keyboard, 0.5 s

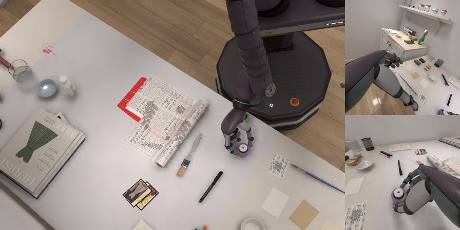R 150 1426 541, 30 78 -55, -88 1 -47, 27, tips 15 10 139, 15 70 141, 7 35 77, -9 32 68, -22 32 60. L 496 1188 599, -69 58 -43, -53 1 85, 114, tips 15 24 137, 21 -109 141, 4 -109 141, -13 -110 136, -28 -111 118. Camera 2209, -6 90 43, 100 7 0

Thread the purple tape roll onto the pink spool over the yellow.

R> f2 z6 thumb 0 -6 1 index 0 5 0
